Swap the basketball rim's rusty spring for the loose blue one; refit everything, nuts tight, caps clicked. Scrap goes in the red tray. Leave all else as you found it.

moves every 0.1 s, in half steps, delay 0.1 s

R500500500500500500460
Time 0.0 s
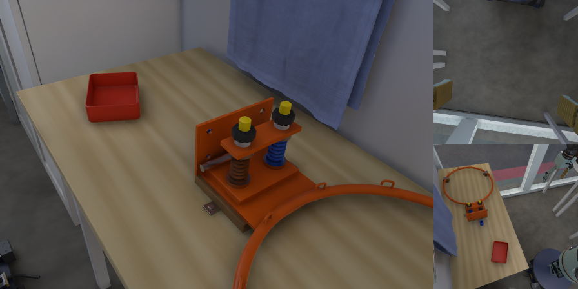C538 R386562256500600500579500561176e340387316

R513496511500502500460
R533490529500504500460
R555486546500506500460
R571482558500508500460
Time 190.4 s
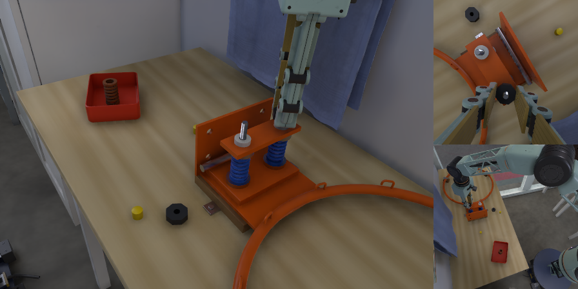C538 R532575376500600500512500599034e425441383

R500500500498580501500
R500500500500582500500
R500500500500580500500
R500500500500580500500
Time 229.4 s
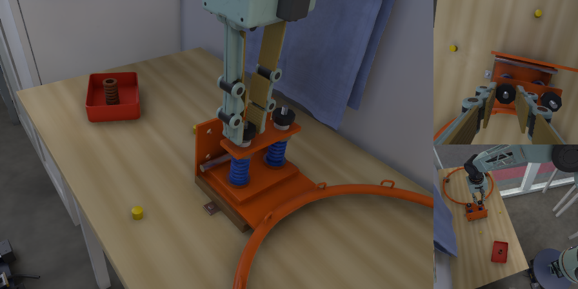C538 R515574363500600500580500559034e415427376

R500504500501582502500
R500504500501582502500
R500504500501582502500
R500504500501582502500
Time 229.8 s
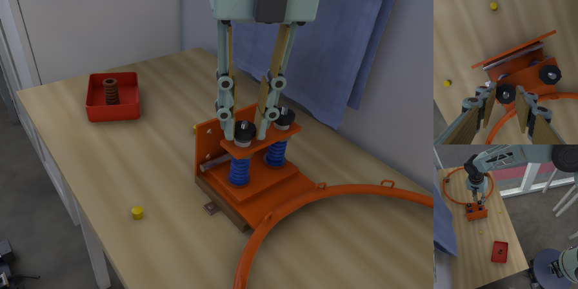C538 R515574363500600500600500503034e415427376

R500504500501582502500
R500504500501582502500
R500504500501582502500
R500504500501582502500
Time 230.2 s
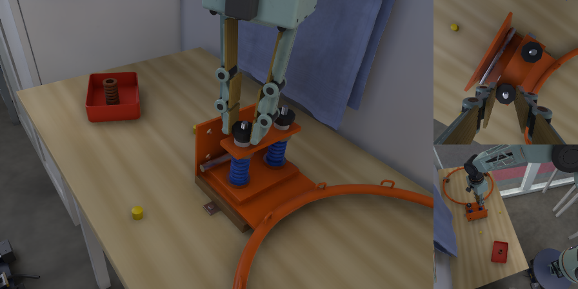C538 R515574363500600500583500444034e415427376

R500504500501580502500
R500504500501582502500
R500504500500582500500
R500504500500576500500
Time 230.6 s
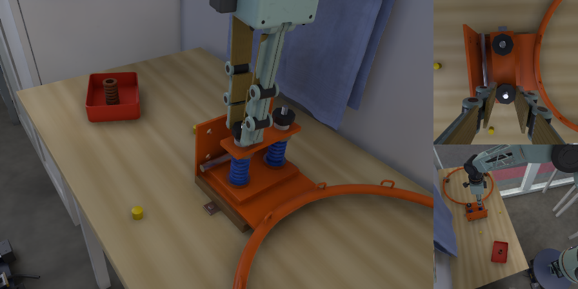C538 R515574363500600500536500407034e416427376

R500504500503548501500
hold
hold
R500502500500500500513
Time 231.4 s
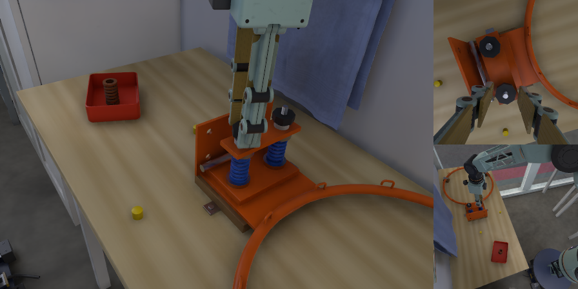C538 R515574363500600500525500403047e416427376

R500500500500420500500
R500500500500418500500
R500500500500418500500
R500498500500420500500
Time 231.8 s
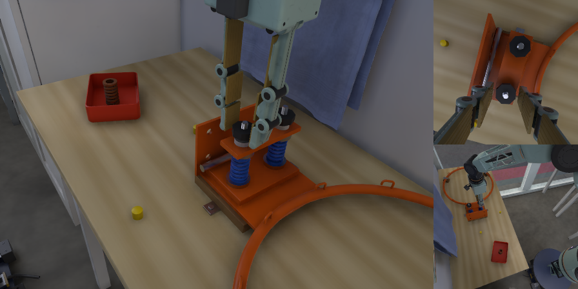C538 R515574363500600500576500435047e416427376

R502502499500420500500
R500500500500420500500
R500500500500420500500
R500500500500420500500
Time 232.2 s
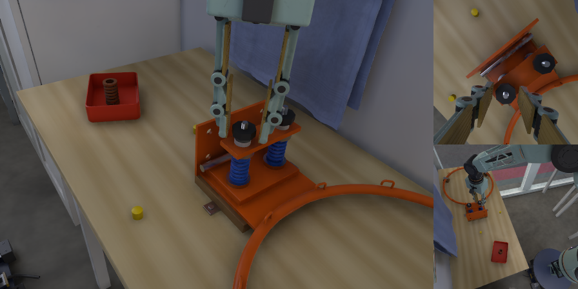C538 R515574363500600500600500491047e416427376

R500500500500420500500
R500500500500420500500
R500500500500420500500
R500500500500420500500
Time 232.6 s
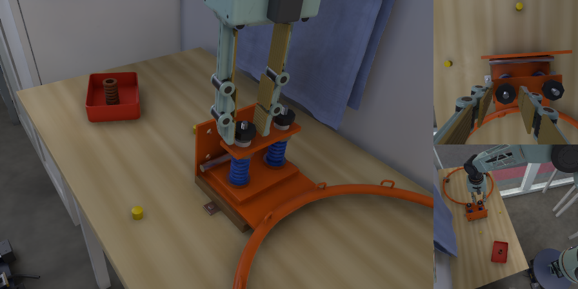C538 R515574363500600500587500549047e416427376

R500500500500420500500
R500500500500420500500
R500500500500420500500
R500500500500420500500
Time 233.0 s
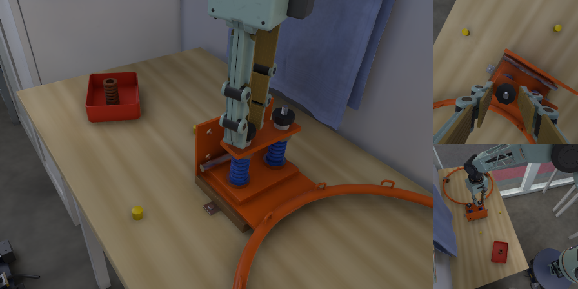C538 R515574363500600500543500590047e416427376

R500500500500420500500
R500500500500420500500
R500500500500420500500
R500500500500418500500
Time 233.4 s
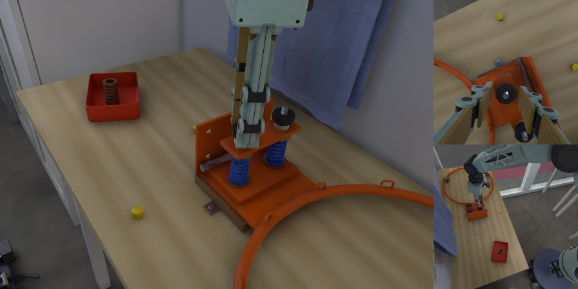C538 R515574363500600500484500599047e416427376

R500500500500418500500
R500500500500420500500
R500500500500420500500
R500500500500420500500
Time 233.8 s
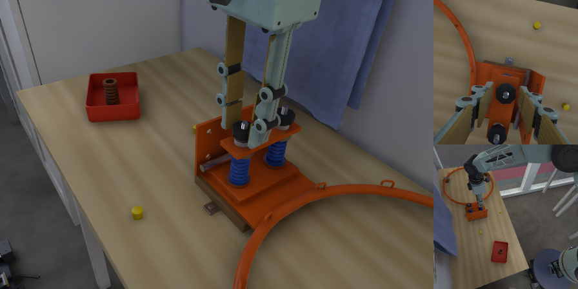C538 R515574363500600500430500571047e416427376

R500500500500420500500
R500500500500420500500
R500500500500420500500
R500500500500420500500
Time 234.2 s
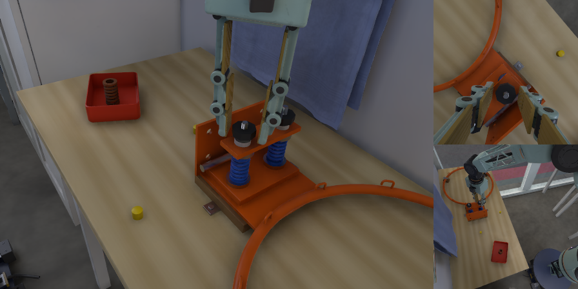C538 R515574363500600500402500518047e416427376

R500500500500420500500
R500500500500420500500
R500500500500420500500
R500500500500420500500
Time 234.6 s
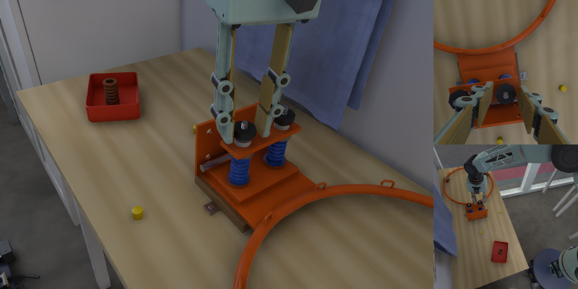C538 R515574363500600500409500458047e416427376

R500500500500426500500
R500500500500454500500
R500500500500484500500
hold
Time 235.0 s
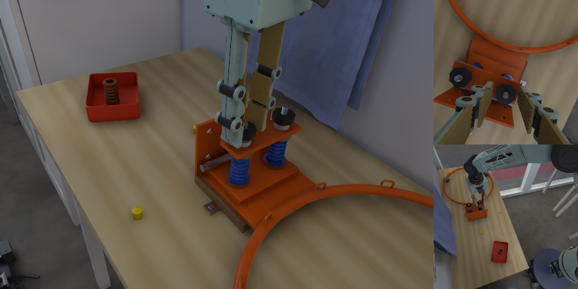C538 R515574363500600500435500424047e416427376

hold
R500500500500500500482
hold
hold
hold
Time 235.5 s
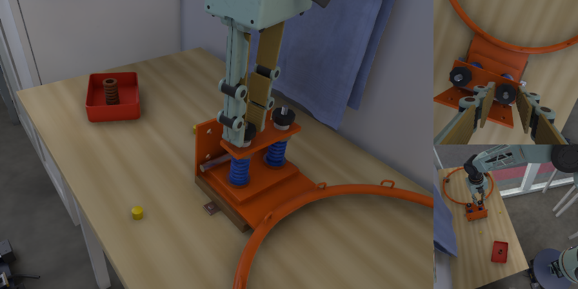C538 R515574363500600500435500424034e416427376

hold
R500500500500500500493
hold
R500500500500500500504
R500500500500518500500
R500500500500552500500
R500500500500574500500
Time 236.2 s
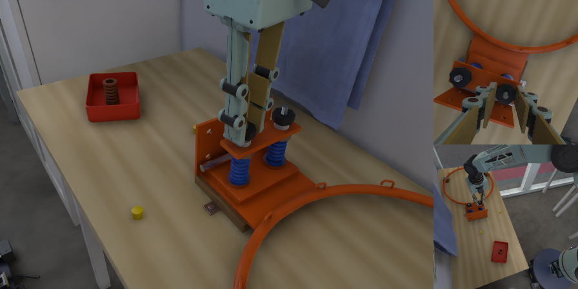C538 R515574363500600500432500427034e416427376

R500500500500580500500
R500500500500580500500
R500500500500580500500
R500500500500580500500
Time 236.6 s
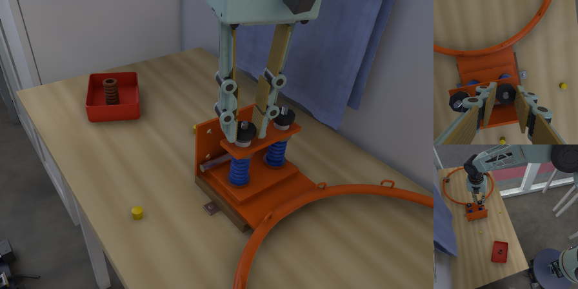C538 R515575363500600500403500477034e416427376

R500500500500582500500
R500500500500580500500
R500500500500580500500
R500500500500580500500
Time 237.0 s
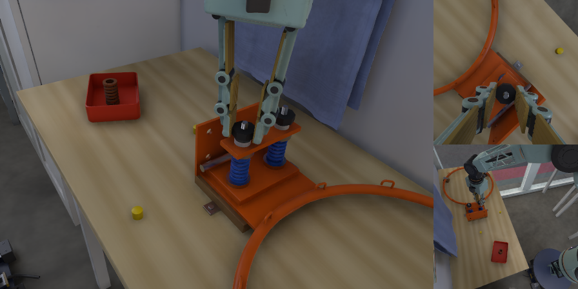C538 R515575363500600500407500537034e416427376

R500500500500580500500
R500500500500580500500
R500500500500582500500
R500500500500582500500
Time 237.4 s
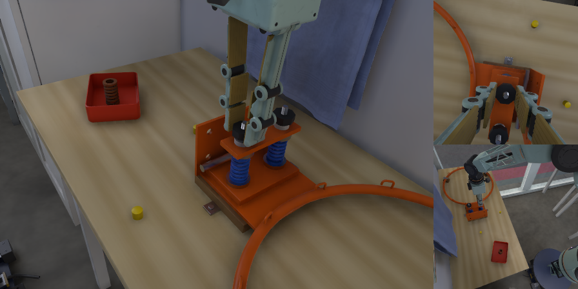C538 R515575363500600500445500583034e416427376

R500500500500580500500
R500500500501580502500
R500500500501580502500
R500500500500580500500
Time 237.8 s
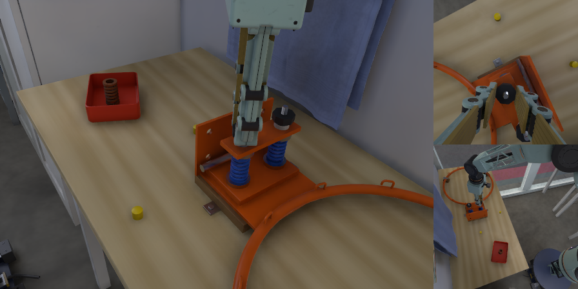C538 R515575363500600500503500600034e416427376

R500500500500582500500
R500500500501582502500
R500500500501580502500
R500500500501580502500
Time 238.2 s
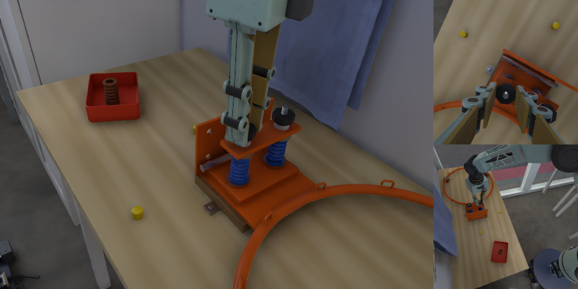C538 R515575363500600500560500580034e416427376

R500500500501580502500
R500500500501580502500
R500500500501582502500
R500500500501582502500
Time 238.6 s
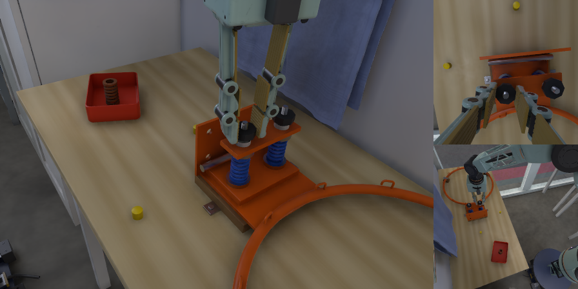C538 R515575363500600500595500532034e416427376

R500500500501580502500
R500500500501580502500
R500500500501580502500
R500500500501580502500
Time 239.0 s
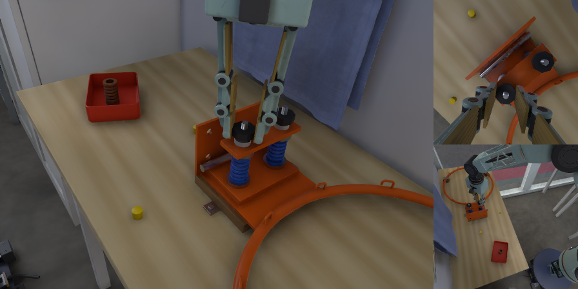C538 R515575363500600500596500471034e416427376

R500500500501580502500
R500500500501580502500
R500500500500582500500
R500500500500580500500
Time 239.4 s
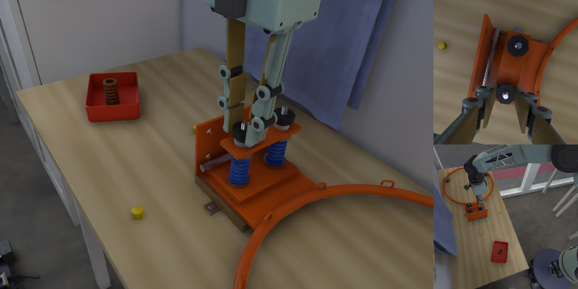C538 R515575363500600500562500422034e416427376

R500500500501580502500
R500500500500562500500
R500500500500530500500
hold
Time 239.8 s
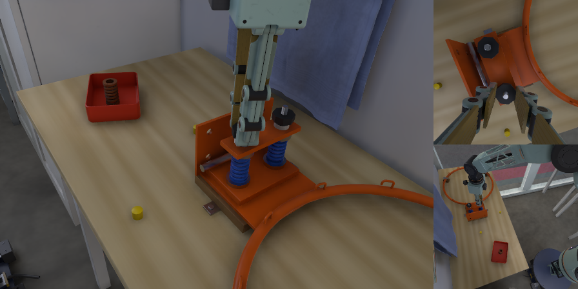C538 R515575363500600500511500401034e416427376

hold
R500500500502500499513
hold
hold
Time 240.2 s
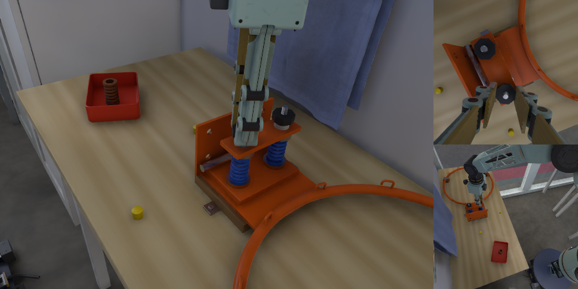C538 R515575363500600500508500400035e416427376

hold
R500500500500494500500
R500500500500466500500
R500500500500436500500
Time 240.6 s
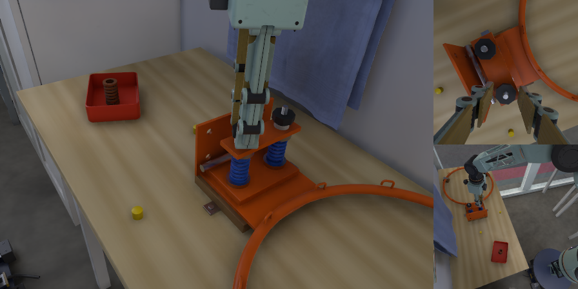C538 R515575363500600500510500400047e416427376

R500500500500422500500
R500500500500418500500
R500500500500418500500
R500500500500420500500
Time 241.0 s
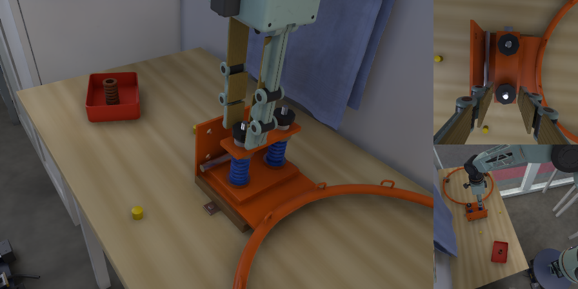C538 R515575363500600500559500420047e416427376

R500500500500420500500
R500500500500420500500
R500500500500420500500
R500500500500420500500
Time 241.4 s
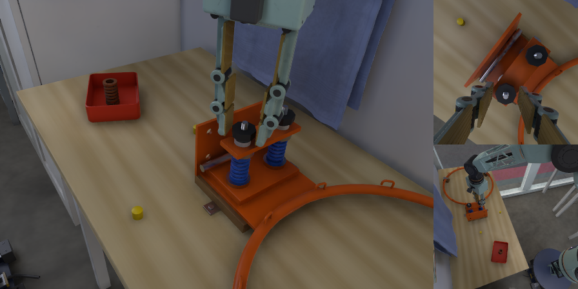C538 R515575363500600500595500468047e416427376

R500500500500420500500
R500500500500420500500
R500500500500420500500
R500500500500420500500
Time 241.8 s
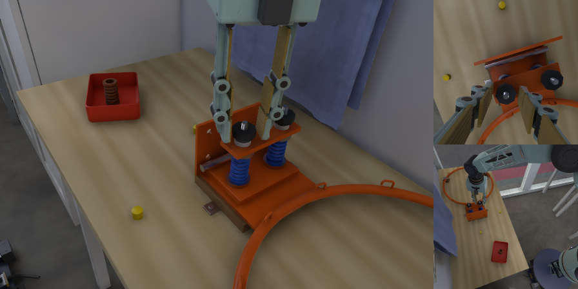C538 R515575363500600500596500528047e416427376

R500500500500418500500
R500500500500420500500
R500500500500420500500
R500500500500420500500
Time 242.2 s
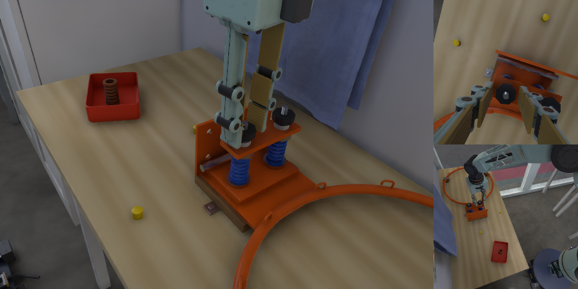C538 R515575363500600500562500578047e416427376

R500500500500420500500
R500500500500420500500
R500500500500420500500
R502500499500420500500
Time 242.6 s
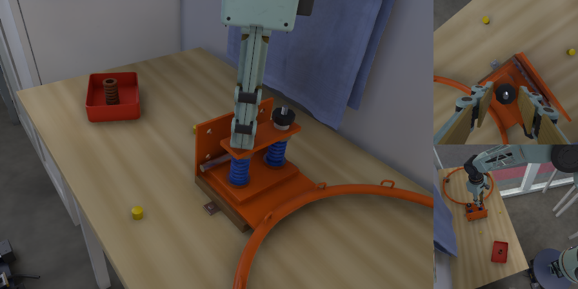C538 R515575363500600500506500600047e416427376

R502500499500420500500
R500500500500420500500
R500498500500420500500
R500498500500420500500
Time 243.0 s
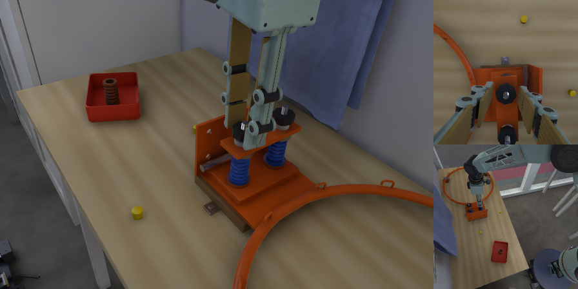C538 R515575363500600500448500585047e416428376

R500500500500420500500
R500500500500420500500
R500500500500420500500
R500500500500420500500
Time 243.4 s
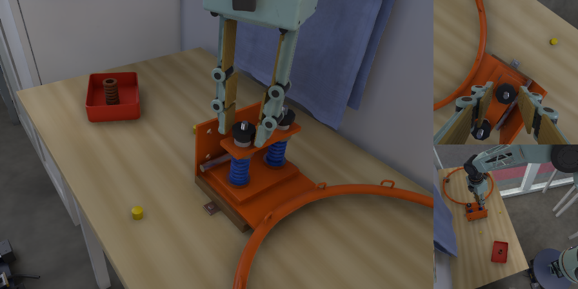C538 R515575363500600500408500540047e416428376

R500500500502420499500
R500500500502420499500
R500500500500418500500
R500500500500420500500
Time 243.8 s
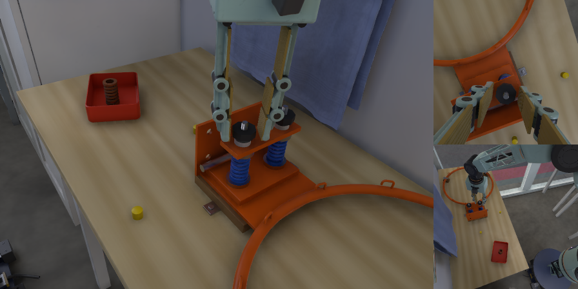C538 R515575363500600500402500480047e416427376

R500500500500420500500
R500500500500426500500
R500500500500454500500
R500500500500484500500
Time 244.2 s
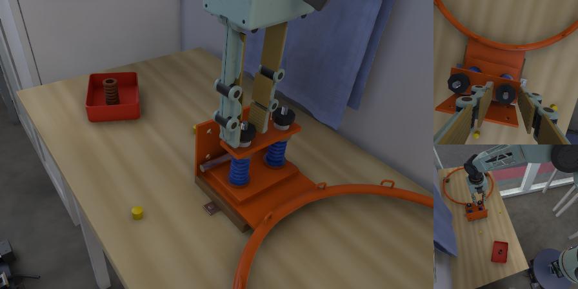C538 R515575363500600500430500429047e416428376

hold
hold
R500500500500502500460
R500500500500500500460
R500500500500500500460
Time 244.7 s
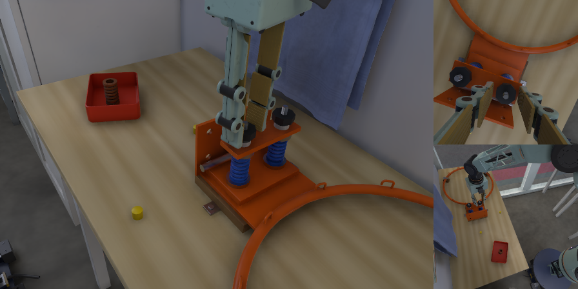C538 R515575363500600500435500424047e416428376

R500500500500500500460
R500500500500500500490
R500500500500500500490
R500500500500500500490
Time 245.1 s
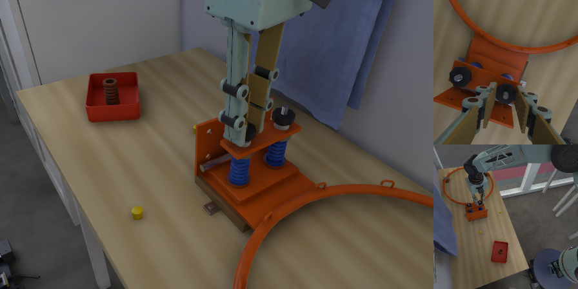C538 R515575363500600500435500424034e416427376

hold
R500500500500506500500
R500500500500534500500
R500500500500564500500
R500500500500578500500
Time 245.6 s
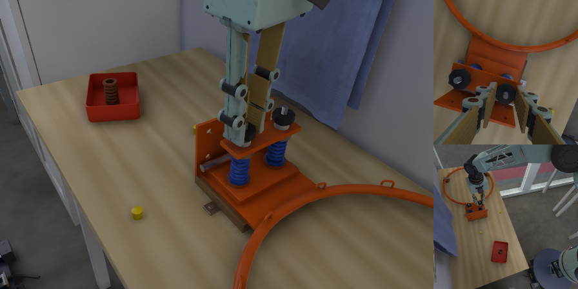C538 R515575363500600500428500431033e416427376

R500500500500580500500
R500500500500582500500
R500500500500582500500
R500500500500580500500
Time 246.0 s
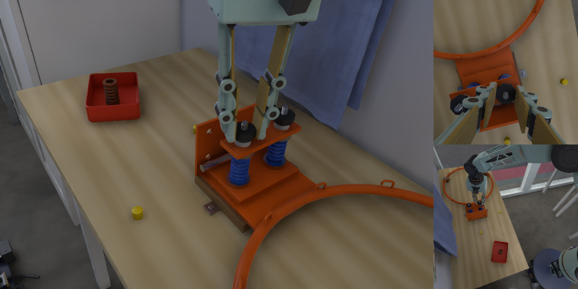C538 R515575363500600500401500484033e416427376

R500500500500580500500
R500500500500580500500
R500500500500580500500
R500500500500580500500
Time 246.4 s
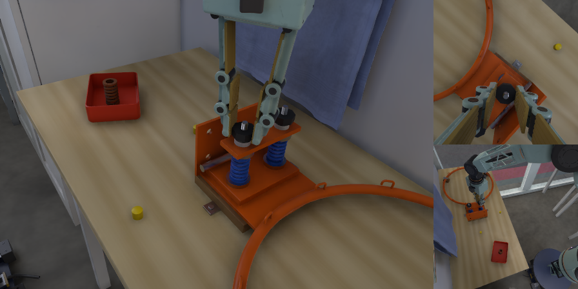C538 R515575363500600500410500544033e416427376

R500500500500582500500
R500500500501580502500
R500500500501580502500
R500500500500580500500
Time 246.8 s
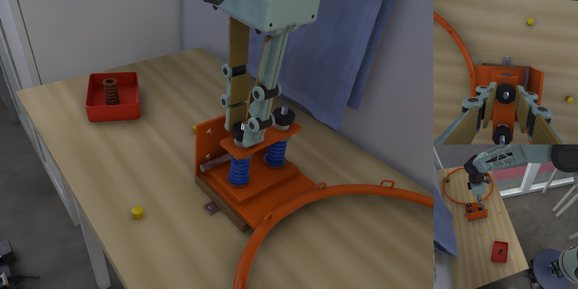C538 R515575363500600500451500587033e416427376

R500500500501580502500
R500500500501582502500
R500500500501582502500
R500500500501580502500
